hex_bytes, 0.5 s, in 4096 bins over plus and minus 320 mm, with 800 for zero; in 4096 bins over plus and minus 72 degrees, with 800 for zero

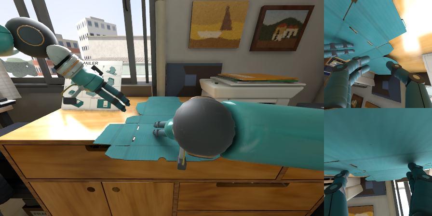R 53 212 311, 2 58 81, -100 -5 6, 126, tips 0 -76 145, 12 75 146, -12 74 147. L -143 138 359, 52 76 38, -70 12 70, 36, tips 0 27 146, 12 -26 146, -12 -26 146. Base. Head 0 23. Camera 231, 0 39 92, 100 0 0

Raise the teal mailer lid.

8018028038047ED8070008008008008007F98078008008007689BC94E8E5680437B6C800800800800800800800800800800800800800800
